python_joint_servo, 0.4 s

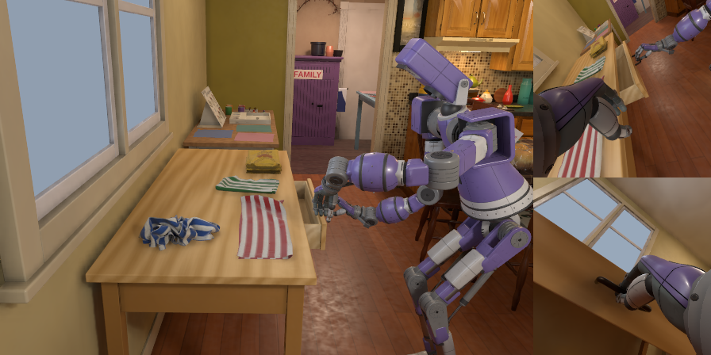R joints 24 -10 32 72 136 -52 -146, 498 -258 706, 93 0 -36, 36 -1 93, 0, tips 15 42 123, 21 50 125, 4 48 122, -13 50 122. L joints 107 51 -85 75 120 -64 -66, 567 216 882, 1 -4 -100, -18 98 -5, 30, tips 15 -24 124, 21 -70 125, 4 -69 125, -13 -70 121. Torso joints 390. Base. Camera 808 1600 1450, -2 -95 -30, -100 2 2
right.servo_j([0.416, -0.175, 0.561, 1.257, 2.381, -0.913, -2.545])
right.gripper.move(0.000)
right.move_thumb(0.015, 0.042, 0.123)
right.move_index(0.021, 0.050, 0.125)
right.move_middle(0.004, 0.048, 0.122)
right.move_ring(-0.013, 0.050, 0.122)
left.servo_j([1.867, 0.897, -1.480, 1.312, 2.088, -1.112, -1.156])
left.gripper.move(0.030)
left.move_thumb(0.015, -0.024, 0.124)
left.move_index(0.021, -0.070, 0.125)
left.move_middle(0.004, -0.069, 0.125)
left.move_ring(-0.013, -0.070, 0.121)
torso.move(0.390)
base.move(0.000, 0.000, 0.000)

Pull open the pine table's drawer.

right.servo_j([0.323, -0.155, 0.496, 1.335, 2.467, -0.884, -2.563])
right.move_thumb(0.019, 0.072, 0.107)
right.move_index(0.019, 0.032, 0.115)
right.move_middle(0.005, 0.045, 0.120)
right.move_ring(-0.012, 0.043, 0.120)
left.servo_j([1.870, 0.902, -1.479, 1.319, 2.087, -1.111, -1.152])
